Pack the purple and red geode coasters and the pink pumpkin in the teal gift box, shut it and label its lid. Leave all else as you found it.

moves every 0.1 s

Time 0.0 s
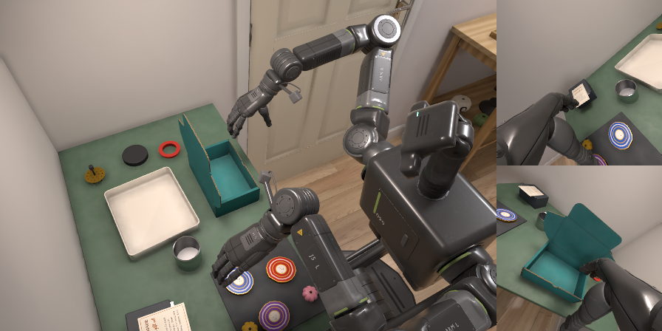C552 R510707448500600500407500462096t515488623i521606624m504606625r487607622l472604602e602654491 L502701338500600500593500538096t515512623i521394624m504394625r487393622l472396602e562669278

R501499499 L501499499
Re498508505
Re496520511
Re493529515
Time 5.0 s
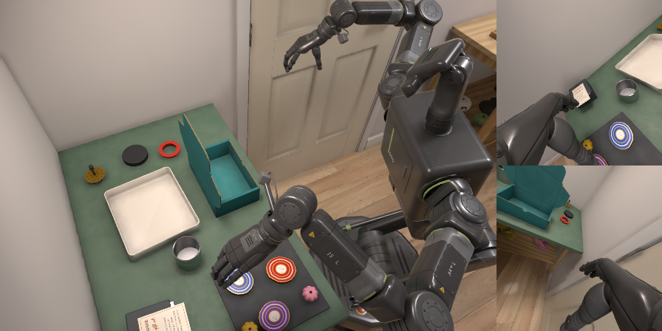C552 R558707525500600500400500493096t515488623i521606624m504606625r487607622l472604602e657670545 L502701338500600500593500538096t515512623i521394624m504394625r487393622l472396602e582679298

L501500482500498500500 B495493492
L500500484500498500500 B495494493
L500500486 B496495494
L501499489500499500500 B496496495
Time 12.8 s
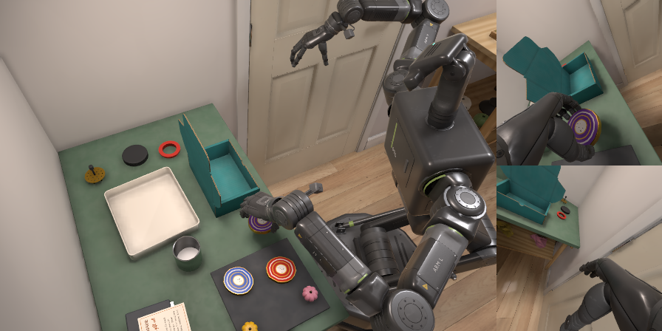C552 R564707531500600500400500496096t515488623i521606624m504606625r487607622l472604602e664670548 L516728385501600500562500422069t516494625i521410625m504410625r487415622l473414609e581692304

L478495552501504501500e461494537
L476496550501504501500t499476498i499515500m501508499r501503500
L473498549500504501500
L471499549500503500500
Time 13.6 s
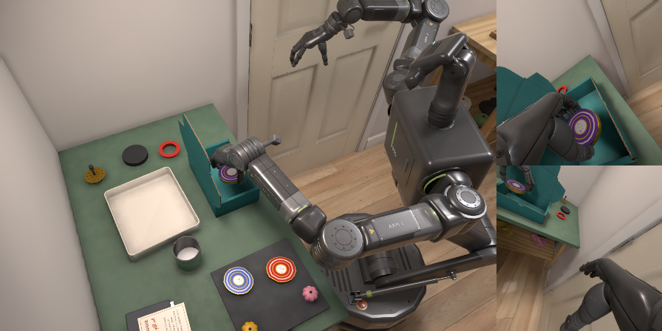C552 R564707531500600500400500496096t515488623i521606624m504606625r487607622l472604602e664670549 L495728423501600500554500416069t515495625i521410626m504410625r488415622l473414609e555690342

L474501541500503501500
L479500533
L488500517501501501500
L496499505
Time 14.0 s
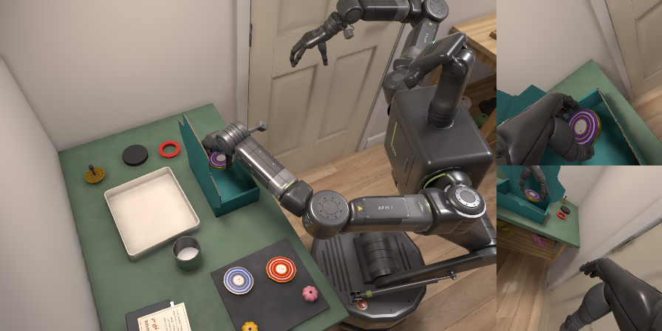C552 R564708531500600500400500496096t515488623i521606624m504606625r487607622l472604602e664670549 L486729438501600500551500414069t515495625i521410626m504410625r488415622l473414609e551690361

hold
hold
hold
hold
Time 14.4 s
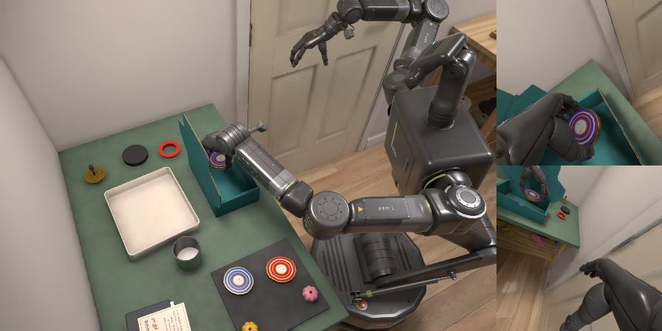C552 R564707531500600500400500496096t515488623i521606624m504606625r487607622l472604602e664670549 L486729438500600500551500414069t515495625i521410626m504410625r488415622l473414609e551690361

hold
L501498498t501476498
hold
hold
hold
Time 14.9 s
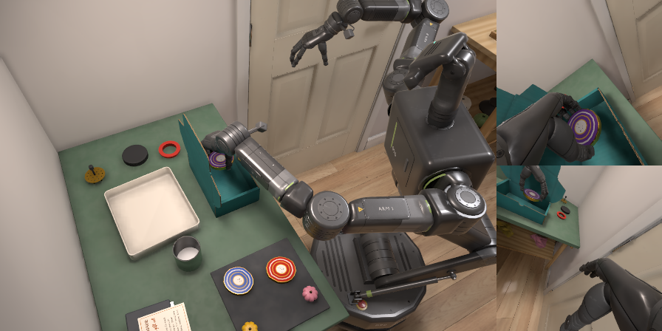C552 R564707531500600500400500496096t515488623i521606624m504606625r487607622l472604602e664670549 L486729437500600500551500414069t515495625i521410626m504410625r488415622l473414609e551690361

L501509499
L501521499
L501531499
L501534499e500516499
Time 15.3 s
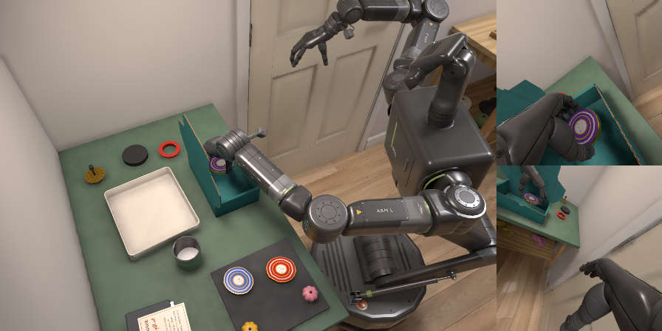C552 R564707531500600500400500496096t515488623i521606624m504606625r487607622l472604602e664670549 L486736437500600500551500414069t515495625i521410626m504410625r488415622l473414609e551695360

L501532499e500514500
L501526499
L501520499
L501515499
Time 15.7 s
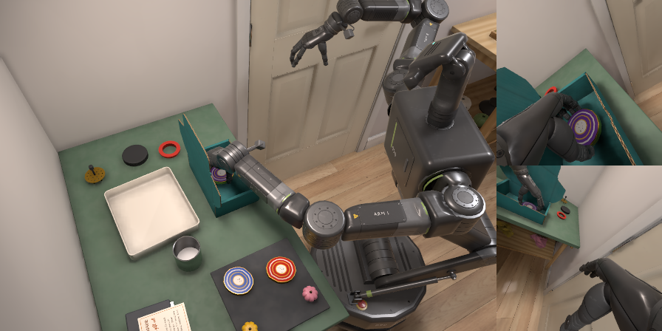C552 R564707531500600500400500496096t515488623i521606624m504606625r487607622l472604602e664670549 L486748437500600500551500414069t515495625i521410626m504410625r488415622l473414609e552700360

L501507499
L501502499
hold
hold
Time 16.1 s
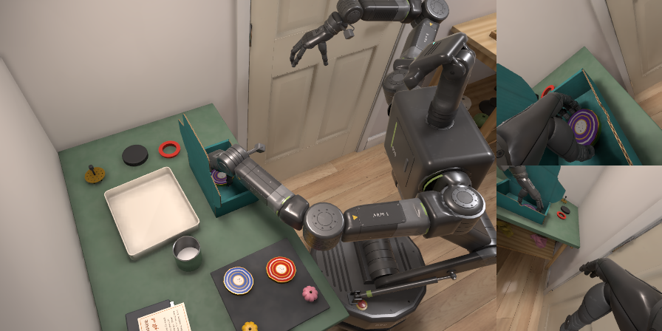C552 R564707531500600500400500496096t515488623i521606624m504606625r487607622l472604602e664670549 L486750437500600500551500414069t515495625i521410626m504410625r488415622l473414609e552702360

R488499492499499501500t500505501i500495501m500495500r500495500l500497502 Lt500488500i499508500m500504500r500502500
R475500485499497502500 L501496499t499500500i500501500m500501500r500501500
R466500480499496502500t500504501i500495501m500495500r500495500l500497502 L500485499t500501500i500499500m500499500r500499500l500499500
R464500478498495502500t500506500i500495500m500495500r500495500l500496502 L500471499t500501500i500498500m500498500r500498500l500498500
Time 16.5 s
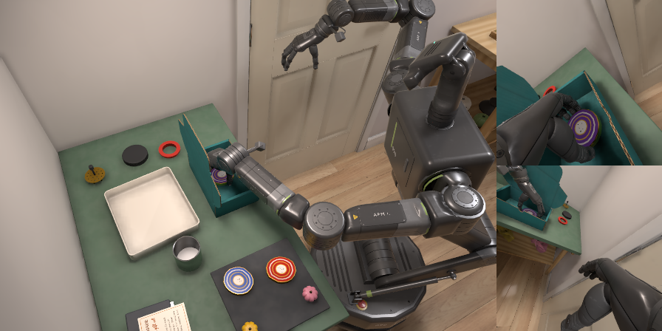C552 R555708527498600499400498492093t515493624i521600625m504601625r488601622l472601604e654671553 L486749437500600500551500414073t515497624i521410625m504410625r488415622l473414609e552701360

R462500477498495503500t500506500i500495500m500495500r500495500 L501458499t500501500i500497500m500497500r500497500l501499500
R461500476498495503500t500505500i500496500m500495500r500495500l500497501 L503451498t500502500i500497500m500497500r500496500l501499500
R461500477498496503500t500505500i500496500m500495500r500495500 L509454490499497500500t500505500i500496500m500496500r500490500l500493498e501473488
R461500476498495503500t500505500i500495500m500495500r500495500l501500500 L516462479500494500500l499492498e504475472
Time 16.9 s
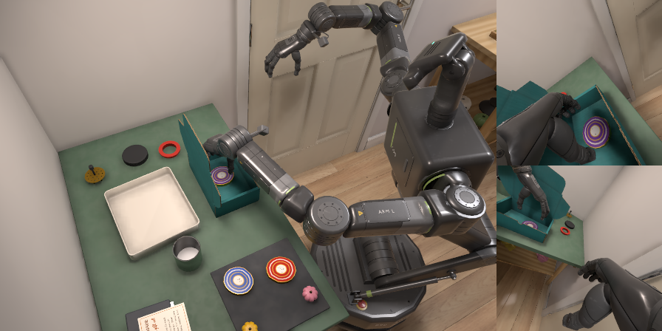C552 R537708517495600495401494485078t515501624i521593626m504594625r488594622l472597606e632681559 L488729435500600500554500416081t515501624i521405626m504405625r488407622l473408608e551692358

R461500476498495503500t500505500i500496500m500495500r500495500l500496502 L525479466500491500500m500498500l499492497
R460499475498495503500t500505500i500496500m500495500r500495500l501491504e431558489 L532495458500488500500
R460500475498495503500t500505500i500496500m500495500r500495500l500487503e439543482 L536506454500487499500
R461499475499495504500t500505500i500496500m500495500r500495500l500491501 L535505454500487499500
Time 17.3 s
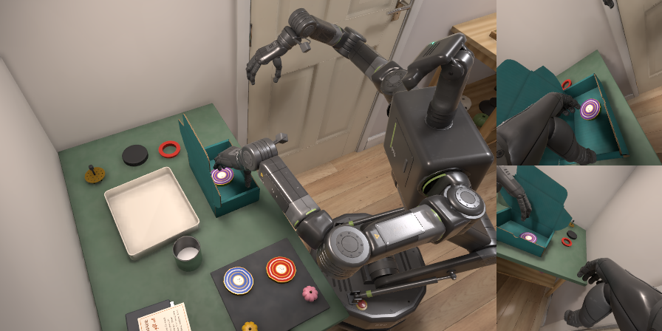C552 R522709509492599492403490479067t515506624i521588625m504588625r488588622l473588609e604703556 L499727421499600500565500424084t515503624i521404625m504404625r487404622l472403606e557687336

R461500476499495503500t500505500i500496500m500495500r500495500 L535505454500486499500
R461500477498495503500t500505500i500495500m500495500r500495500l500496500 L534506453500486499500
R461501477498495503500t500504500i500495500m500495500r500495500l500494500 L531507452500487499500e530500458
R461501477498496504500t500504500i500495500m500495500r500495500l500494500 L529507450500487500500e534500459
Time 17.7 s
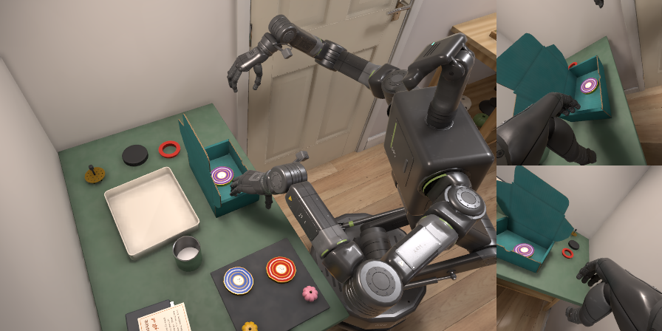C552 R503709498489599488405486472054t515512624i521582625m504581625r488581622l472579609e587710547 L513730399500600500580500440084t515503624i521404625m504404625r488404622l472402606e568687317

R460500477498496504500t500504500i500495500m500495500r500495500l500495500 L526505449500486500500e536500462
R461499477498495503500t500504500i500495500m500495500r500495500l500494500 L525506448500486499500
R461500477498495503500t500504500i500495500m500495500r500495500l500494500 L522506448500487499500
R461500477498496503500t500504500i500495500m500495500r500495500l500495500 L521506447500487499500
